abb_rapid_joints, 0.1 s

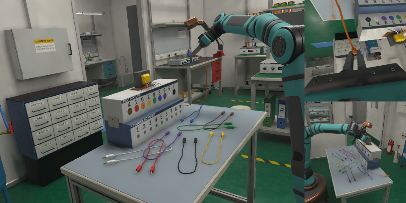R joints 38 10 74 42 71 -64, 767 -369 364, 70 26 -67, -35 94 0, 12. Camera -41 804 481, 68 -68 -26, -72 -69 -9
MoveAbsJ [37.8,10.4,73.9,42.2,70.8,-63.6], vmax, fine, tool0;
g_MoveTo 11.6;

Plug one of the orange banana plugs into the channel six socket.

MoveAbsJ [39.7,3.8,85.4,43.5,68.7,-68.4], vmax, fine, tool0;
g_MoveTo 0.0;
